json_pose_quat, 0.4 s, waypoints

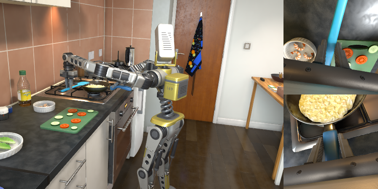R 424 116 97, 66 28 -70, 39 -92 0, 33. L 505 487 139, -1 0 -100, -96 -26 0, 19. Base. Camera -875 1533 618, 56 -78 -29, -80 -60 6
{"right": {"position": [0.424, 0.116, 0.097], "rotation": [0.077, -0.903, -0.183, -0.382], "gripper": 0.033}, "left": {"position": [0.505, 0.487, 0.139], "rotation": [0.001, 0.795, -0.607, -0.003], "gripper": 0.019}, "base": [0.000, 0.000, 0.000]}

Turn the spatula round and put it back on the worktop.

{"right": {"rotation": [0.078, -0.902, -0.186, -0.382], "gripper": 0.000}, "left": {"position": [0.507, 0.462, 0.130], "rotation": [0.004, 0.524, -0.852, 0.000], "gripper": 0.000}}
